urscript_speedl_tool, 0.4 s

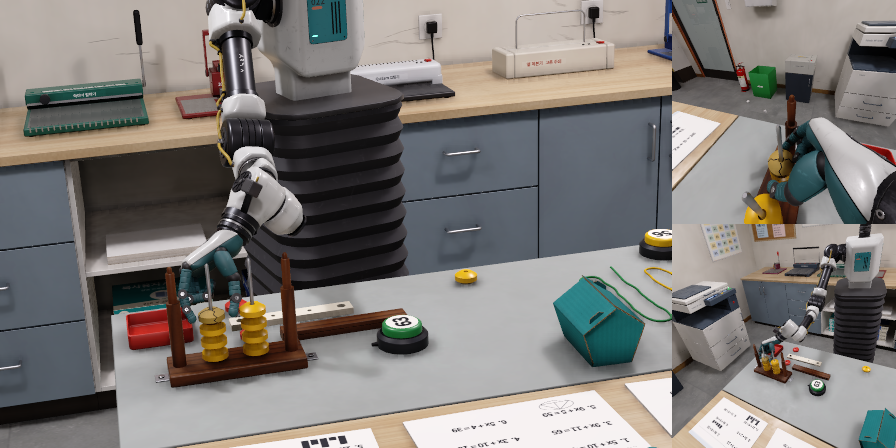R -236 688 1639, 14 80 -59, -98 1 -22, 33, tips 15 14 124, 15 79 126, 6 44 75, -10 40 66, -22 39 60. Base. Camera 1590, -2 32 95, 100 6 0

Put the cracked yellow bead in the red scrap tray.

speedl(in_tool([0.000, 0.002, 0.000, 0.00, 0.00, 0.00]), a=5)
rq_move(188)
set_thumb([-0.001, 0.012, 0.000])
set_index([0.000, -0.014, 0.000])
set_middle([0.000, 0.000, 0.000])
set_ring([0.000, 0.000, 0.000])
set_little([0.000, 0.000, 0.000])
set_base([0.000, 0.000, 0.000])
